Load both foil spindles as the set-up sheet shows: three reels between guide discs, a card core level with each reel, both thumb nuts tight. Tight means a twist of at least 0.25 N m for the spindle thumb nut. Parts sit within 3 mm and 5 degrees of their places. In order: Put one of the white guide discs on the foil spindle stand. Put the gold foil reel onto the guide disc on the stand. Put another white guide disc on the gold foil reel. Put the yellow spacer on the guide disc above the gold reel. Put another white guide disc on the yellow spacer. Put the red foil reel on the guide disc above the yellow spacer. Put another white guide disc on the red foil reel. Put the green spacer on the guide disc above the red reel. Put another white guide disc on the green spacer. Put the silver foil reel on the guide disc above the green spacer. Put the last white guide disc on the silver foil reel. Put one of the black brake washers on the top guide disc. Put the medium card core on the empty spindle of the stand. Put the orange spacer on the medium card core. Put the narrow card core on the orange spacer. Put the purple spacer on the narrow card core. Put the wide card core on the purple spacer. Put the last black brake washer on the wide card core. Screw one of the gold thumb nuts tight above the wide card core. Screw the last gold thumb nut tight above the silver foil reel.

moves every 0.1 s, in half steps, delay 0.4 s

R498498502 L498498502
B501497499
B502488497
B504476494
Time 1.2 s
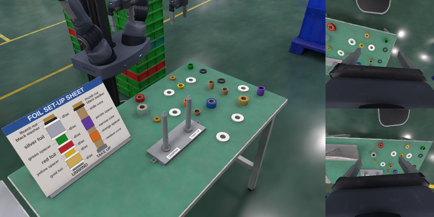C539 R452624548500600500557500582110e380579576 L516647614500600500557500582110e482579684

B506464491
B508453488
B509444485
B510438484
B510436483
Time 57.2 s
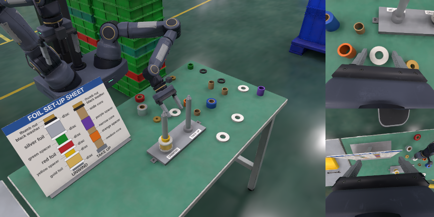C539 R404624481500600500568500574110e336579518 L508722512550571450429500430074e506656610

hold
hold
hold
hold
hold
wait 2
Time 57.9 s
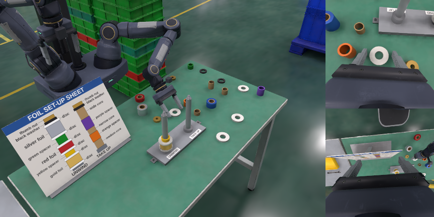C539 R404624481500600500568500574110e336579518 L508722512550571450429500429074e506656610

L500496500500500500493
L498480498500502500500
L497458490e500480502
L493432472500506500504
L490414455500508500500
L486402441500510500500
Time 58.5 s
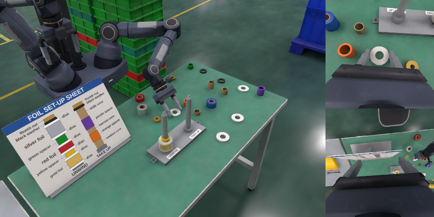C539 R404624481500600500568500574110e336579518 L508722512550571450429500429056e506656610

L484406435498512500500
L484408433498514500500e486458461
L483408431500512500500e484464455
L483406427500512500500e481468450
L483410425500514500500
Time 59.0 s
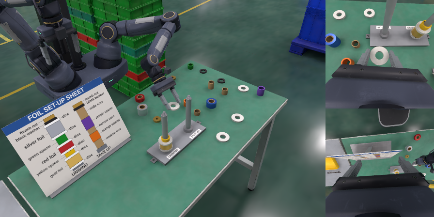C539 R404624481500600500568500574110e336579518 L506702501546571447425500434056e504645605

L485414423498514500500
L482422417498514498500
L481434409498514498500
L481448403500514500500
L483464403500514500500
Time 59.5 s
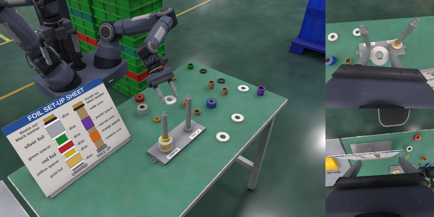C539 R404624481500600500568500574110e336579518 L502679482539571442417500444056e500635593

L486482415498512498500
L490496441498508498500
L495504466498506500500
L499504486
L500502496
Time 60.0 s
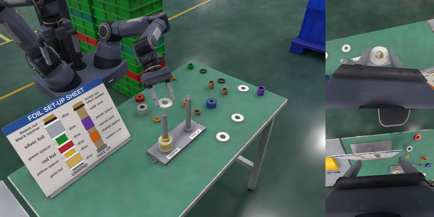C539 R404624481500600500568500574110e336579518 L497665457532571437411500455056e490633573

hold
L500498502
hold
hold
hold
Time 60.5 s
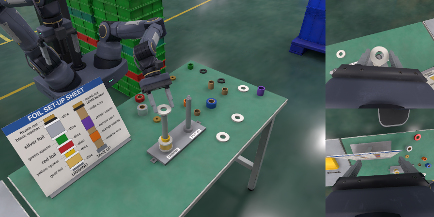C539 R404624481500600500568500574110e336579518 L496666450529571436409499458056e486635565

hold
hold
L500498504
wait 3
L498510504
L498522504502500498500e504516498
L498530502
L500534502
L500552504
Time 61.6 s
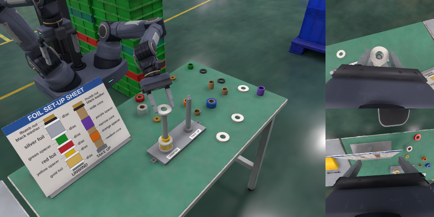C539 R404624481500600500568500574110e336579518 L496666450529571436409499458056e486635565

L498574504
L500584502
L498584502
L500584504
L498574502
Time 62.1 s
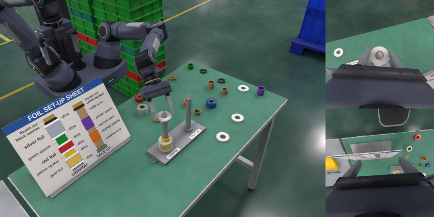C539 R404624481500600500568500574110e336579518 L496677450530571436409501458056e487640566

L498554502e502536496
L498532502498500500519
L500514502
L498502502500500500500
hold
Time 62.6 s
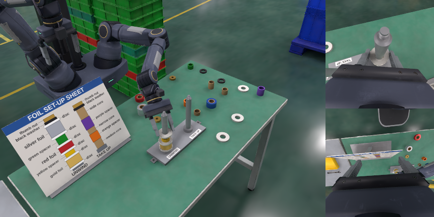C539 R404624481500600500568500574110e336579518 L496698450530571436409501458055e489649565

hold
L500498502
hold
hold
hold
hold
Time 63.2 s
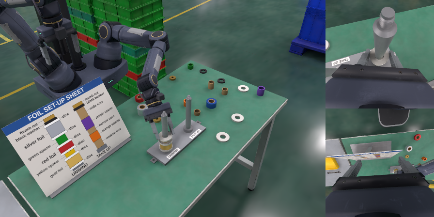C539 R404624481500600500568500574110e336580518 L496702450530571436409500458055e489653565

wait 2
L492492519500498500500
L482488540500496500500
L470488569502490502500
L460494592504482502494
L456502607504476504500e522476542
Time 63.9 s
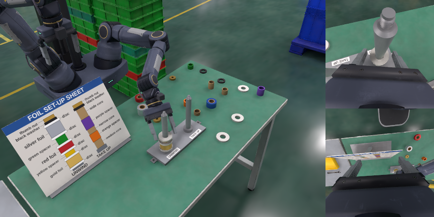C539 R404624481500600500568500574110e336580518 L496702450530571436409500458074e489653565

L456508609504472504500e517486535
L454512611506468503500
L452514611506468503500
L454514611507468505500
L454516611507468505500e507496515
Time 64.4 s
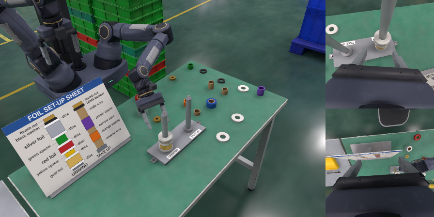C539 R404624481500600500568500574110e336579518 L488700469536572441415500448074e495646575

L452516613507468505500
L450516611507468505500
L452516611505468506500
L452518611505468506500e499514494
L454518609505468506500e495500488
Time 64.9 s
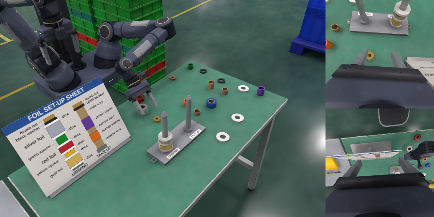C539 R404624481500600500568500574110e336579518 L476704497548576456432500426068e498643582

L454520607505468506500e484468479
L461520594504470504500e482460476
L469520577504474504500e482468478
L481518554502482504500e487480485
L491516533502490502500e493490491
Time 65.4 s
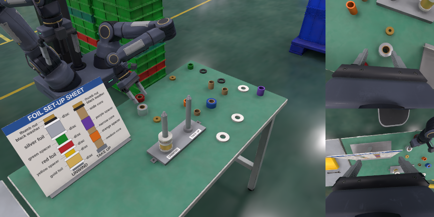C539 R404624481500600500568500574110e336579518 L464708526554580472455499411068e497643581

L498512518e495496494
hold
L498500502500498500500
hold
hold
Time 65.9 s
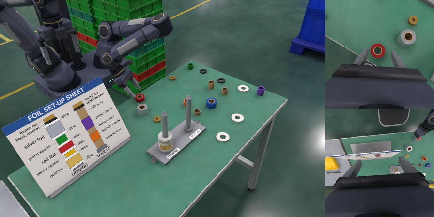C539 R404624481500600500568500574110e336579518 L458713543556582484473500404068e493636577

hold
L510516499
L520532498
L522538498
L518532498
